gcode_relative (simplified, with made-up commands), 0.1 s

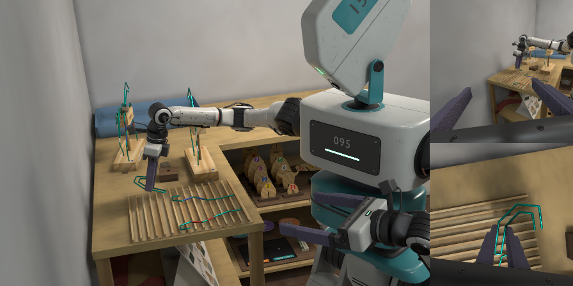R 315 -649 899, 18 -15 -97, -72 -69 -3, 19. L 349 54 1089, 16 -98 -15, -98 -17 8, 128. Base. Camera 1067 683 1639, -57 -73 -37, -77 64 -7

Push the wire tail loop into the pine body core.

T1 G91 G1 X-7.3 Y-0.6 Z5.6 A-2.8 B-3.2 C0.1 S0.4
